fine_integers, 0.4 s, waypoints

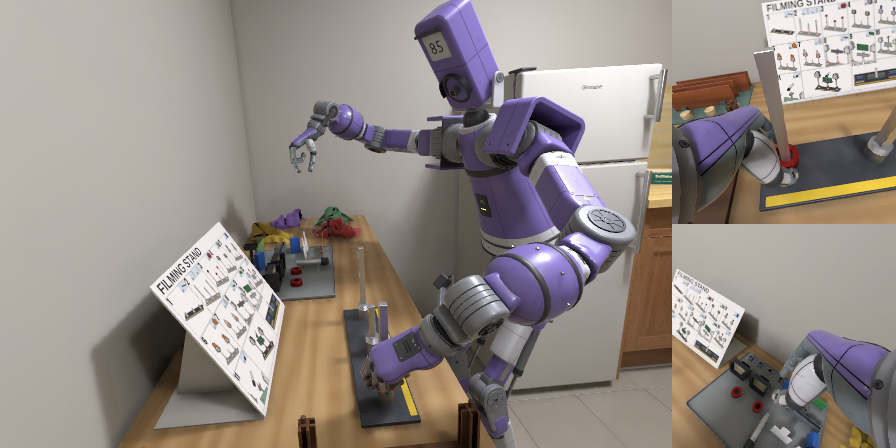R 527 -289 1163, 0 26 -97, 100 0 0, 11, tips 15 28 124, 15 65 125, 6 43 74, -10 41 65. L 537 415 854, -1 -43 -90, -100 3 0, 20, tips 17 -23 124, 15 -73 125, 6 -43 65, -10 -41 58. Base. Camera 737 929 1283, -24 -94 -25, -96 26 -6
52732,-28916,116254,-20868,-20828,-2755,1132,1496,2790,12401,1545,6505,12543,617,4340,7395,-990,4052,6549,53657,41526,85377,19459,-20015,4331,1994,1695,-2315,12448,1501,-7274,12530,630,-4345,6476,-979,-4146,5761,0,0,0

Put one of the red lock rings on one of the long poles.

52734,-28907,116214,-20860,-20824,-2757,1145,1505,2779,12401,1552,6481,12524,606,4346,7412,-992,4051,6558,53839,41523,85634,14999,-22997,3465,2205,1694,-2149,12478,1564,-7546,12543,630,-4345,6676,-979,-4046,5861,5,15,1
